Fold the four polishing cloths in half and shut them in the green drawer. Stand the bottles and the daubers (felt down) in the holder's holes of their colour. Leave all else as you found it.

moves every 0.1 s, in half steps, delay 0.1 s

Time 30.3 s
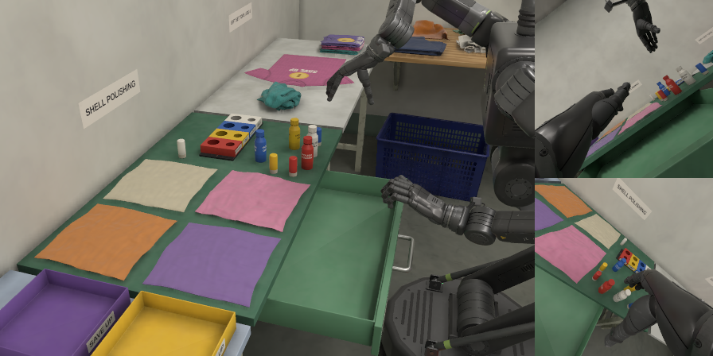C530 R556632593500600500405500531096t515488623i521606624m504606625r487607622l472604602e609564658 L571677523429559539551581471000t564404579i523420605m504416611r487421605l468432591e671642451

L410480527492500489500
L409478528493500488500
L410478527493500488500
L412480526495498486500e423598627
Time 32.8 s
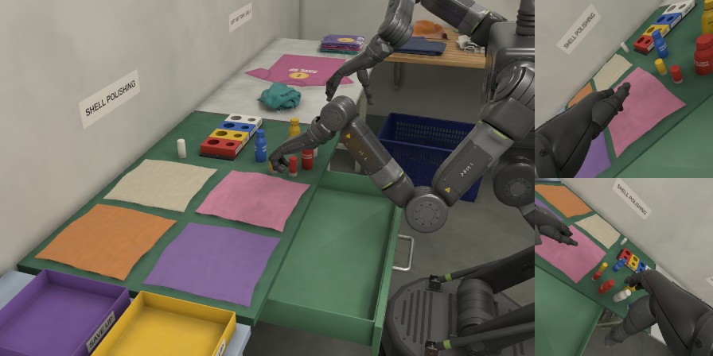C530 R556632593500600500405500530096t515488623i521606624m504606625r487607622l472604602e609564658 L516663542498600499589502454000t564404579i523420605m504416611r487421605l468432591e589665501

Lt511522514i499494511m500497503r500499502l500500501
Lt506553533i498484518m500490509r500494508l501495507
Lt479580542i498477515m500483513r501482514l502483513
Lt444586529i499482507m500483510r501479513l503470511
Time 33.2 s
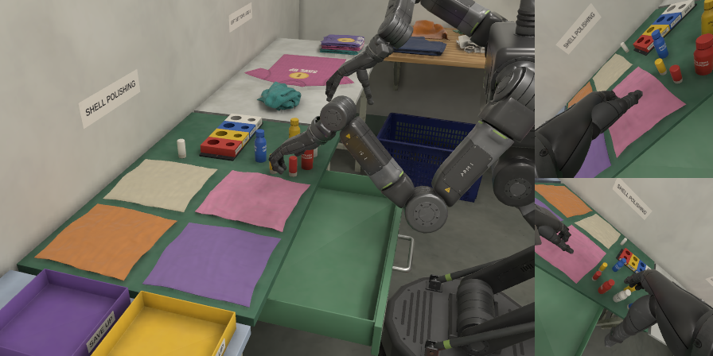C530 R556632594500600500405500530096t515488623i521606624m504606625r487607622l472604602e609564658 L516663542498600499589502454033t571452611i522402623m504405620r487413614l469424599e589665501

Lt450558513i499493501m500491504r501483507l503473504
Lt467529499i500499500m500495501
Lt489511497r500496501l501496498
Lt493505498r500497500l501497499
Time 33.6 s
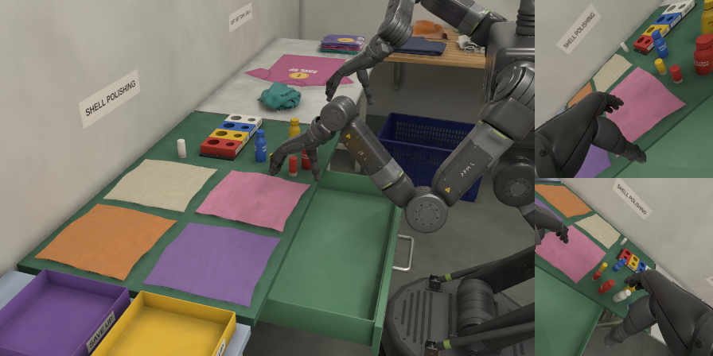C530 R556632594500600500405500531096t515488623i521606624m504606625r487607622l472604602e609564658 L516663542498600499589502454096t519510624i521394624m504394625r488396622l472400604e589665501

hold
B500504500
Lr500499500 B501513500
B501526500
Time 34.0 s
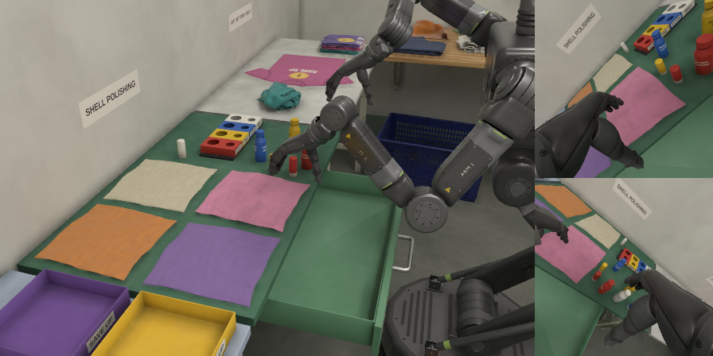C530 R556632593500600499405500531096t515488623i521606624m504606625r487607622l472604602e608564656 L516663541498600499589502454096t515512623i521394624m504394625r488393621l472396602e589665499

L498500494 B502538500
B502549500
B503556500
B503558500
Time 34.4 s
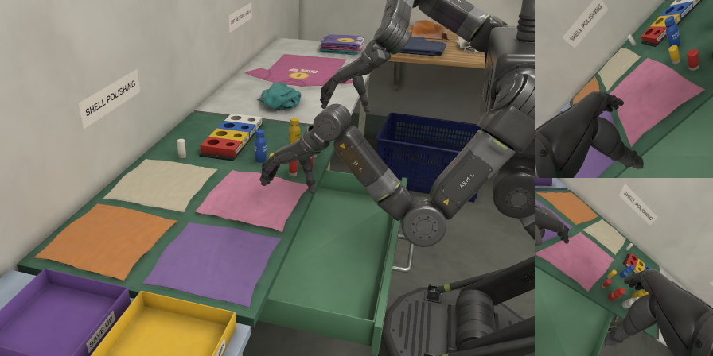C530 R549632574500600500405500530096t515488623i521606624m504606625r487607622l472604602e601564638 L509663523498600499589502454096t515512623i521394624m504394625r488393622l472396602e582665481

B503557500
B503554500
B503547501
B502538501
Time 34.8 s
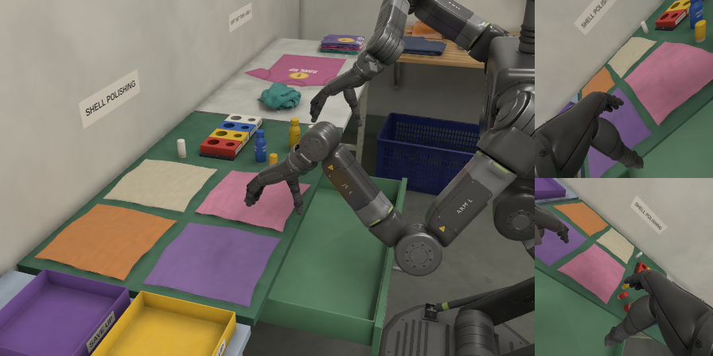C530 R540632552500600500405500530096t515488623i521606624m504606625r487607622l472604602e593564617 L501663501498600500589502454096t515512623i521394624m504394625r488393622l472396602e574665460

B501526500
B501513499
hold
hold
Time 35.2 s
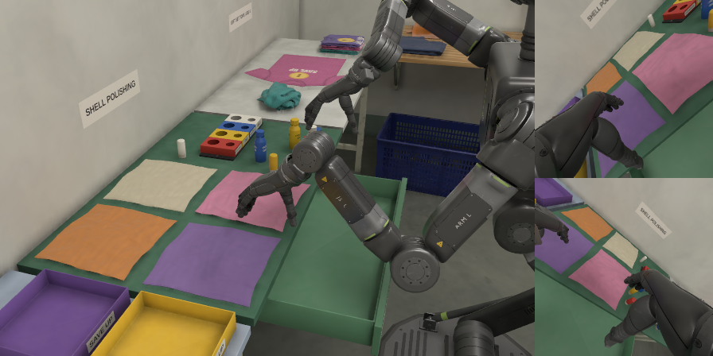C530 R538632545500600500405500530096t515488623i521606624m504606625r487607622l472604602e591564611 L498663494498600500589502454096t515512623i521394624m504394625r488393622l472396602e571665454

hold
hold
hold
hold
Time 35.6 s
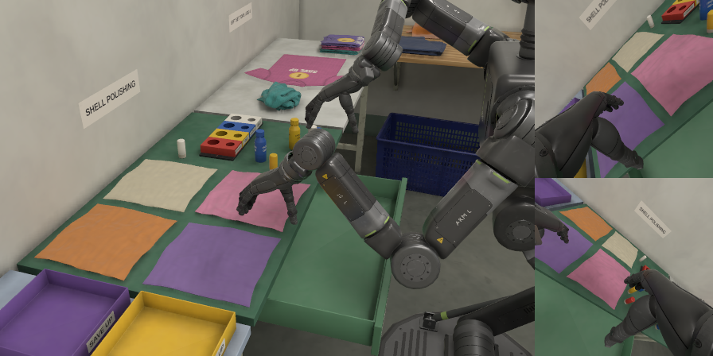C530 R538632546500600500405500530096t515488623i521606624m504606625r487607622l472604602e591564610 L498663495498600499589502454096t515512623i521394624m504394625r488393622l472396602e571665454

hold
hold
hold
hold
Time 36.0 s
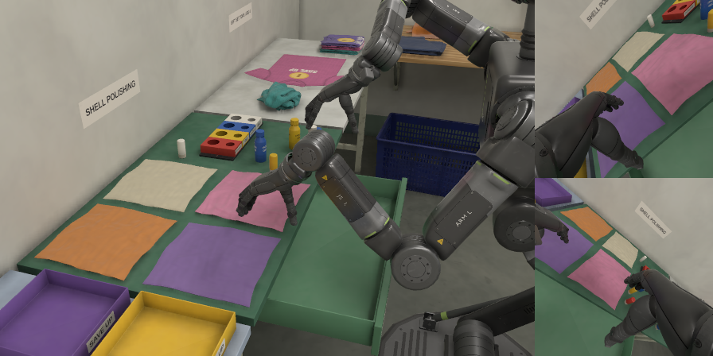C530 R538632546500600500405500530096t515488623i521606624m504606625r487607622l472604602e591564610 L498663495498600499589502454096t515512623i521394624m504394625r488393622l472396602e571665454

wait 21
R495504506t500502501i500498501m500498500r500498500l500499501 L498500507t500492501i500506501m500503500r500503500l500501501
R485512514500498500500t500507501i500493501m500492500r500492500l500495503 L494502515t500487501i500511501m500509500r500508500l500505503
R472524523500496500500t500511501i500489501m500488500r500488500l500492504 L489504526500502500500t500483501i500515501m500513500r500512500l500509505
R464530529t500512500i500487500m500488500r500488500l501492504 L487506532t500486500i500513500m500513500r500512500l500509504
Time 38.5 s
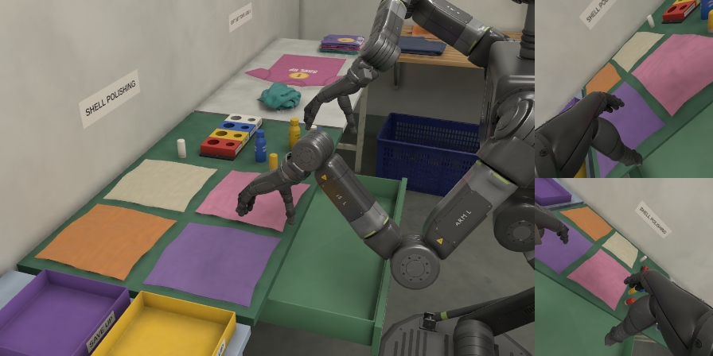C530 R536634547500600500405500530093t515493624i521600626m504601625r488601622l472601604e590566612 L497664496498600499589502454086t515502624i521403625m504400625r488399622l472399604e570665455

R460536533500496500500t500512500i500489500m500488500r500488500l501492504 L483506538500504500500t500486500i500512500m500513500r500512500l500510504
R456538535500496500500t500512500i500489500m500488500r500488500l500492503 L483506540t500487500i500512500m500512500r500512500l500508503
R454538535500494500500t500514500i500488500m500488500r500488500l500491502 L481508542500504500500t500489500i500512500m500512500r500512500l500510502
R454538535500494503500t500513500i500488500m500488500r500488500l500489501 L481508542500504500500t500496500i500505500m500511500r500512500l500513501
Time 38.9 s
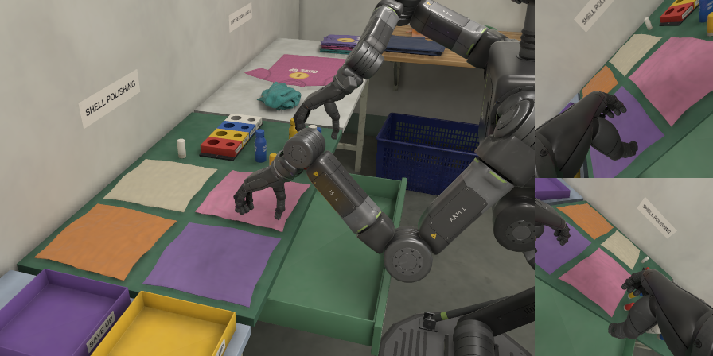C530 R527641554501600500404501527062t515508624i521585626m504585625r488585622l472590609e589573614 L494666504498600499588501452053t515485624i521419625m504416625r488414622l472411609e568663460

R454538535500494503500t500504500i500498500m500499500r500495500l500492500 L480508540t500498500i500505500m500505500r500505500l500511500
R455540536t501516498i500492499m500496499r500495500l500492500 L480508540502504499500t500498500m500504500r500505500l500502499
R454538535500496500500t500501500i500497500m500496500l500498500 L480508540t500492499i500506499m500501500l500502500
R454538535500494500500t500502500i500497500m500498500l500497500 L481508542500504500500t500501500i500501500m500502500r500502500e484484515
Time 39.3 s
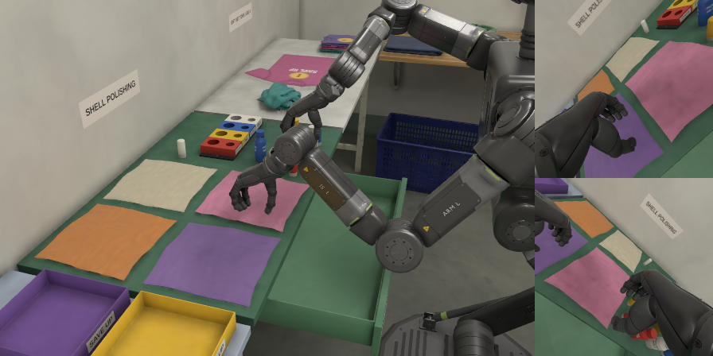C530 R518649561500600500403500524040t516522624i521575625m504578625r488577622l472579609e588579616 L489668511499600500586500450041t515481624i521426625m504424625r488423622l472421609e565661465

R454540535500494500500t501514497i500491498m500494499 L481508542t500496500i500503500r500501500e479482506
R454540535500494503500t500498500i501500500m500499500 L482508539500502500500t500503501i500498501e479480506
R455540533i500502500m500499500 L482510539502502499500e480480507
R455538533501496502500i500505501 L482510539503504500500i500498500e480478507
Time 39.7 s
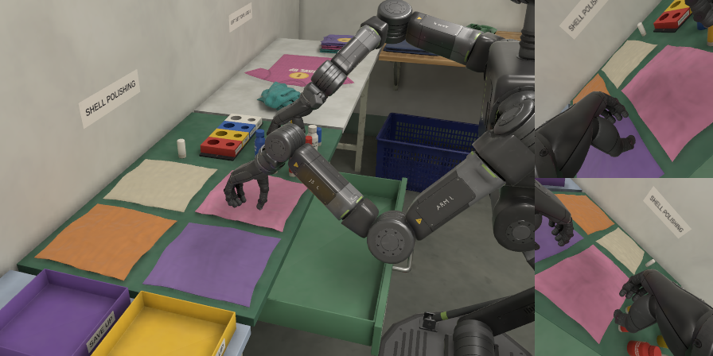C530 R508657567500600500402500520031t516526623i521571625m504574625r488575622l472577609e586586616 L485670519500600499586500448038t515479624i521427626m504426625r488425622l472424610e561657467

R458542531500496500500 L482514536500504500500t500501500e482480509
R460546527500494500500 L484516535e482480509
R467552522 L484520535e483482508
R473556518 L486522531e487484510
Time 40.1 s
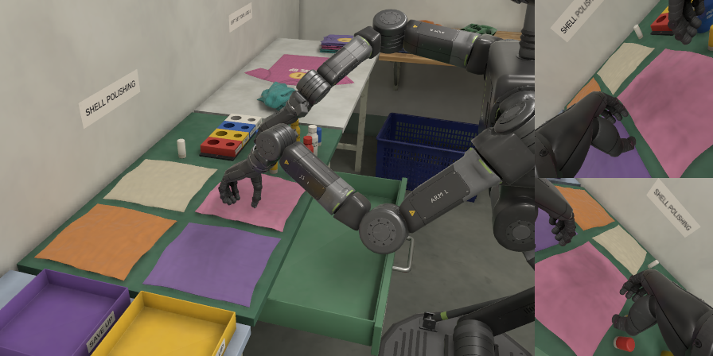C530 R500666573501600500401501516040t515519624i521574625m504574625r488575622l472577609e584593614 L481673527500600499584500446040t515481624i521426625m504426625r488425622l472424610e557653468

R480556513 L488522527e489486508
R484550509 L491520524e489486506
R489540506 L493518518e491490504
R494526505 L494512512e495494506
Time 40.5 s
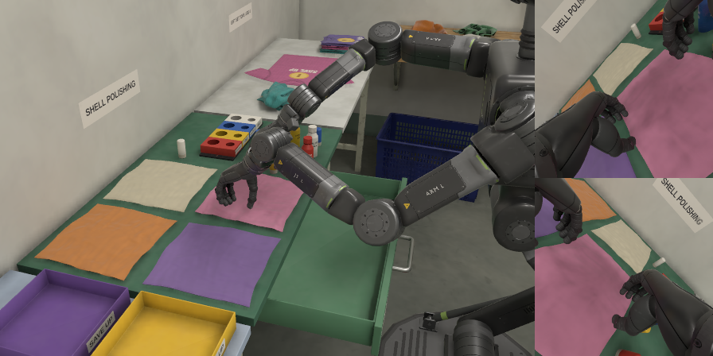C530 R496677576501600500401501516040t515519624i521574625m504574625r488575622l472577609e582600612 L479678532500600499584499446040t515481624i521426625m504426625r488425622l472424610e555651469

R497512502 Le499498506
hold
L503496500
hold
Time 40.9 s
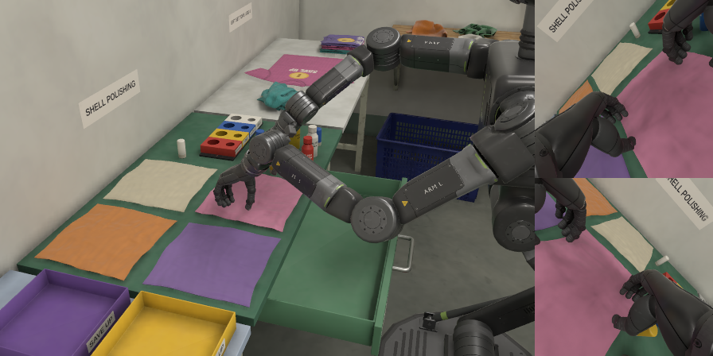C530 R495680576500600500401500516040t515519624i521574625m504574625r488575622l472577609e582601611 L478680533500600500584500446040t515481624i521426625m504426625r488425622l472424610e555651470

hold
hold
hold
R504496499 L503498498
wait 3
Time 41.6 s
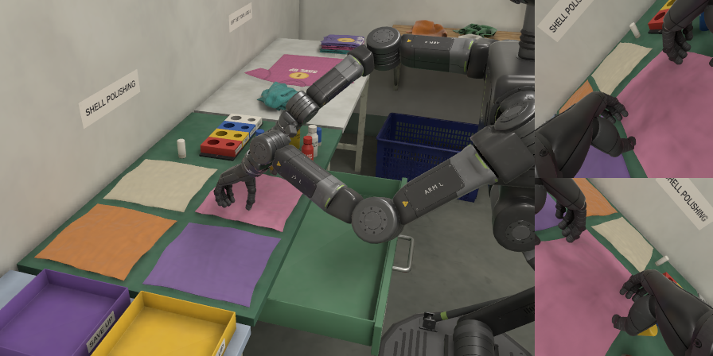C530 R495679576500600500401500516040t515519624i521574625m504574625r488575622l472577609e582601611 L478680533500600500584500446040t515481624i521426625m504426625r488425622l472424610e555651470

R502502499 L503502500
R502508499 L503506500
R502514499 L503514500
R502518499 L500518500
R502518499 L502520499
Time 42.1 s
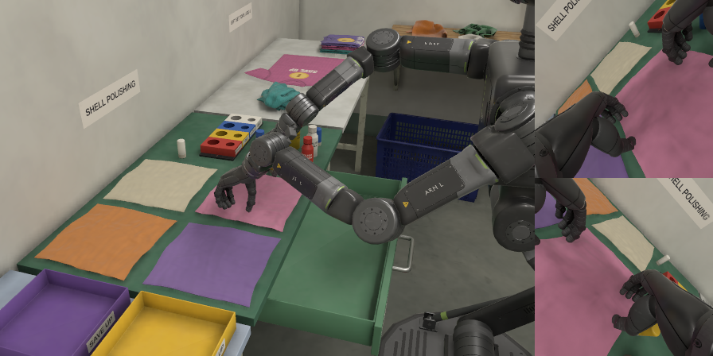C530 R495682576500600500401500516040t515519624i521574625m504574625r488575622l472577609e581603610 L478682533500600500584500446040t515481624i521426625m504426625r488425622l472424610e556652470

R502518499 L502518499
R500514500 L502512499
R500510500 L500508500
hold
